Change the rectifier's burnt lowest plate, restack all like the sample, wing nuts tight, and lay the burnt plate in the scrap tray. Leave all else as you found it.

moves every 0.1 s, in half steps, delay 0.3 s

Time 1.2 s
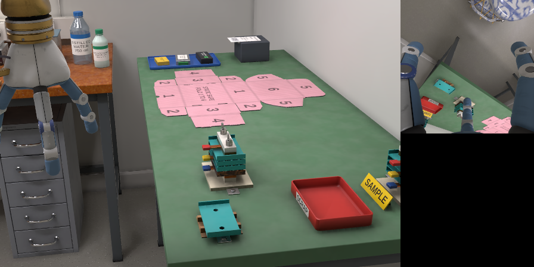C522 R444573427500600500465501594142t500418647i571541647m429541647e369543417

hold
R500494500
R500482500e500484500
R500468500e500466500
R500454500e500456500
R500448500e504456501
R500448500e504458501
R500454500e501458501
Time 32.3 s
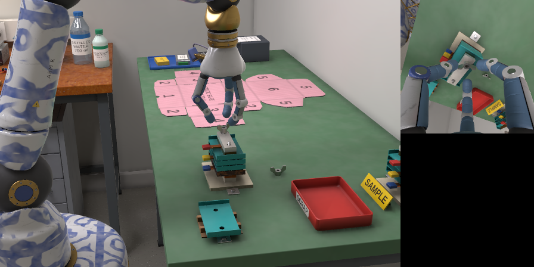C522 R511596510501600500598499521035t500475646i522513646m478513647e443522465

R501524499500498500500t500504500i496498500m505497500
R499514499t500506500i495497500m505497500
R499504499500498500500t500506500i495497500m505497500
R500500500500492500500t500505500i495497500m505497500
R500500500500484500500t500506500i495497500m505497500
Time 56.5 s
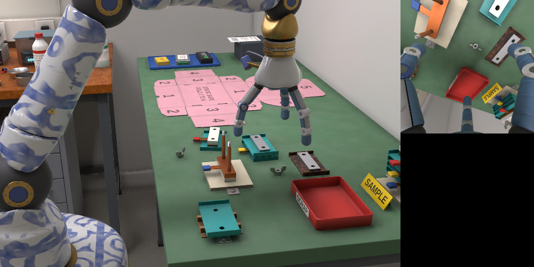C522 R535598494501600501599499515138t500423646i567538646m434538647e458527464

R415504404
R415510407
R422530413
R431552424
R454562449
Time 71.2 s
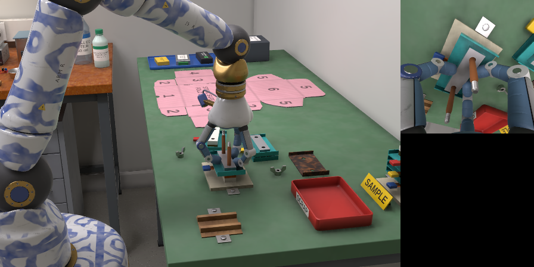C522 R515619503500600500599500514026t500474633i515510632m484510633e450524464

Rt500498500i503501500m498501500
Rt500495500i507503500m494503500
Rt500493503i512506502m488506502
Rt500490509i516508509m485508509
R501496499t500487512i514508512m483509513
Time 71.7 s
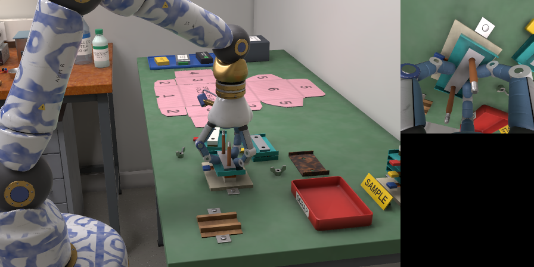C522 R514619503500600500599500514031t500471633i517511632m482511633e450524464

R499480499t500480511i516509511m481511512
R500462500t500472506i523513508m475514508
R502428504500498500500t500475501i522513503m472516502
R505402513t500482500i517510500m480511499
R516414542t500485500i513507499m488507498
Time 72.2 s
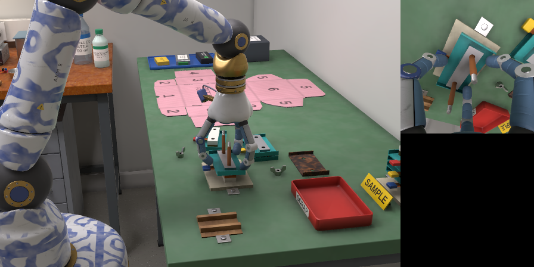C522 R514616503500600500599500514077t500452646i539523645m460523646e449523464

R526444574500498500500t500488500i511506499m493504499
R534486595t500493500m496502500
R534520601500498500500t500498500m498501500
R531556590500498500500t500501500
R524576571
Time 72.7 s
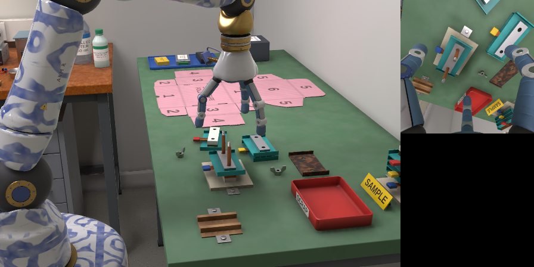C522 R518597513500600500599500516136t500423647i564537647m434538646e450524466

R514574543501498499500
R506562520
R502536504
R501514501
hold
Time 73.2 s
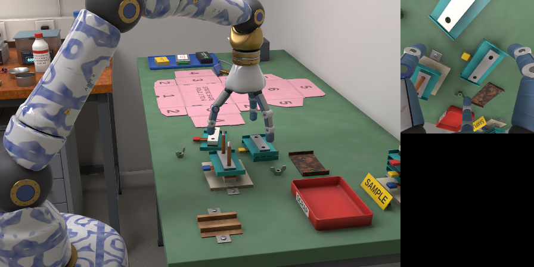C522 R524612531500600500599500517138t500423647i566538646m433538647e463534478

R500500500
R500502500
R500516500
R501530499
R501538499
R501536499
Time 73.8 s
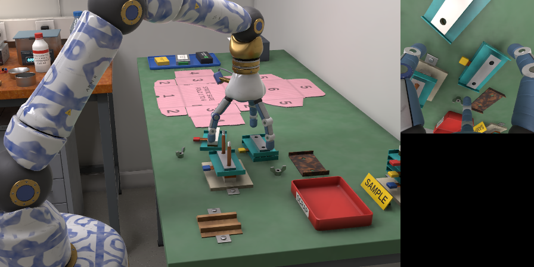C522 R524616531501600500598499517138t500423647i566538646m433538647e464535479

R499524499
hold
hold
hold
Ri492495500m507496500
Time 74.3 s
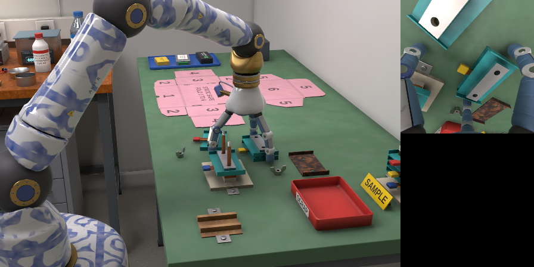C522 R525624531500600500598500517138t500423647i566538646m433538647e466536480

Ri484491503m516491503
Ri484491502m516491502
Ri483490501m515492501
Ri479489501m519491501
R500500500i478490501m520492501
Ri479493501m520494501
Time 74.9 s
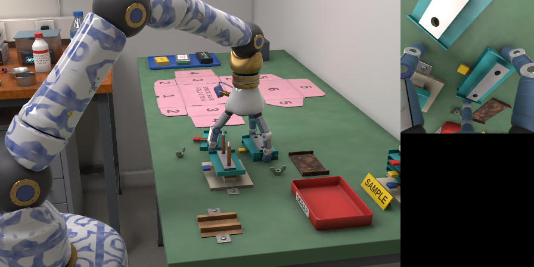C522 R525624531501600500598499517124t500423647i558533648m442533648e466536479

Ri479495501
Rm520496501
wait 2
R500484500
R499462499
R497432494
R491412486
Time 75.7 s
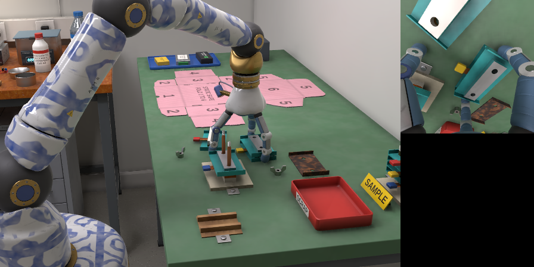C522 R525623531501600500598499517121t500423647i557528648m442529648e466536479

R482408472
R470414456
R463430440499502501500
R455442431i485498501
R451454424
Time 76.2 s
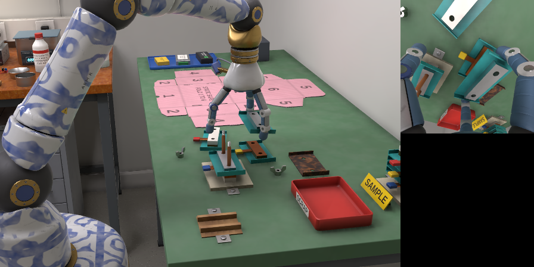C522 R523607528501600500598499517115t500423647i552526648m445528648e461531476

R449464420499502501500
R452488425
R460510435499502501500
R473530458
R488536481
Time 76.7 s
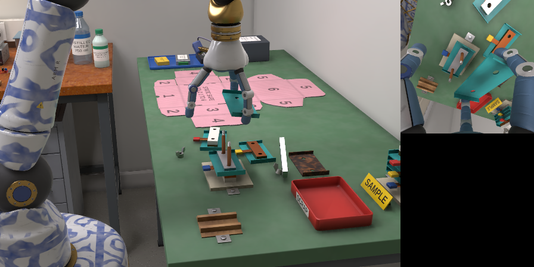C522 R511592510501600500599499516114t500423647i551526648m445527648e444522464

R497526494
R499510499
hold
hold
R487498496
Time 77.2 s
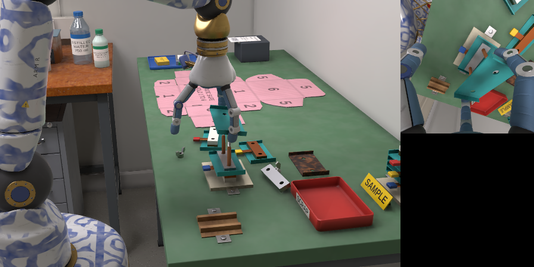C522 R505598501500600500599500515114t500423647i551526648m445527648e437519460

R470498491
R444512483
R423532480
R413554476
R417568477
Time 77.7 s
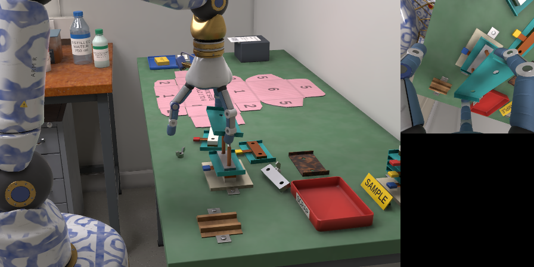C522 R503598500500600500599500515114t500423647i551526648m445527648e434519459

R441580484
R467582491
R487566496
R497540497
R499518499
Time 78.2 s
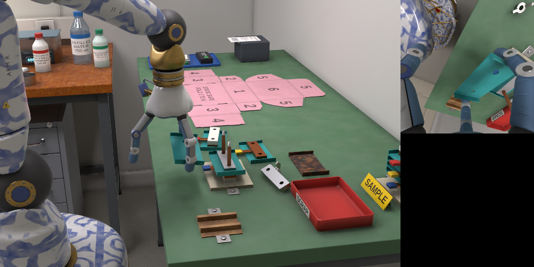C522 R483612495501600500599499516114t500423647i551526648m445527648e420518454

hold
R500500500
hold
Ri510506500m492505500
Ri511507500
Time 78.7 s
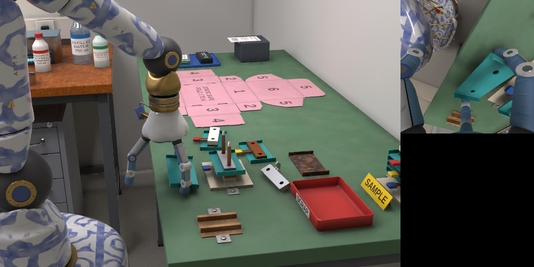C522 R482623495500600500599500515114t500423647i551526648m445527648e424518456

Ri514508498m491505500
Ri512506498m492504499
Ri509506498m495504499
Ri503504499m498504499
Ri499502500m500503499
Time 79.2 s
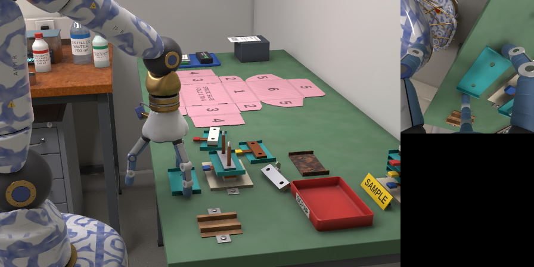C522 R482623495500600500599500515131t500423647i563533648m436533648e424518456

Ri498501500m501502499
Ri498500500
Ri499500500
Rm500501500
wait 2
R500476500
R501450501
R506420505
